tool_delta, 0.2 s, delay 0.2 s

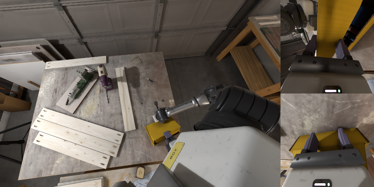R 140 892 140, -3 100 7, 91 0 42, 60. L 184 803 -1, -33 60 73, 25 80 -54, 56. Base. Head -52 69. Camera 1818, 0 93 36, 100 0 0

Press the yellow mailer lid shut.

R499500500500500499501 L499520507507500500494
